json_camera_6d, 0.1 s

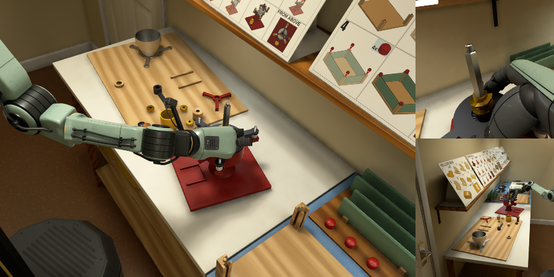R 41 -5 1030, 12 0 99, 99 4 -12, 89, tips 20 1 149, 29 98 151, 8 122 150, -14 51 67. Base. Camera 885, 3 -70 -71
{"arm": {"position": [0.041, -0.005, 1.030], "rotation": [0.037, -0.999, -0.004, 0.992, 0.037, -0.119], "gripper": 0.089, "thumb": [0.020, 0.001, 0.149], "index": [0.029, 0.098, 0.151], "middle": [0.008, 0.122, 0.150], "ring": [-0.014, 0.051, 0.067]}, "base": [0.000, 0.000, 0.000]}

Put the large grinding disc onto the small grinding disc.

{"arm": {"position": [0.042, -0.005, 1.030], "rotation": [0.038, -0.999, -0.004, 0.991, 0.038, -0.127], "gripper": 0.074, "thumb": [0.019, 0.024, 0.149], "index": [0.029, 0.097, 0.151], "middle": [0.009, 0.101, 0.150], "ring": [-0.013, 0.052, 0.067]}, "base": [0.000, 0.000, 0.000]}
